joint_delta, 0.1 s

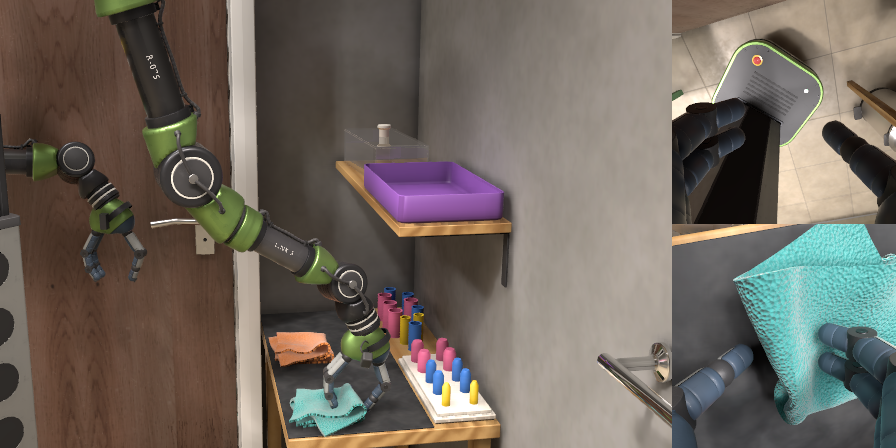R joints 34 8 49 -12 -32 -157, 393 -437 767, -15 16 -97, -65 72 22, 47, tips 0 -31 145, 12 32 146, -12 32 146. L joints -34 -32 117 23 -52 142, 258 60 955, 0 0 -100, 45 -89 0, 56, tips 0 37 145, 12 -36 147, -12 -36 146. Torso joints 838. Base. Camera -812 -1319 1480, 77 59 -24, 61 -79 0

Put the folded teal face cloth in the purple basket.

R501502498509491492494t500502500i500498501m500498501 Li500499500m500500500
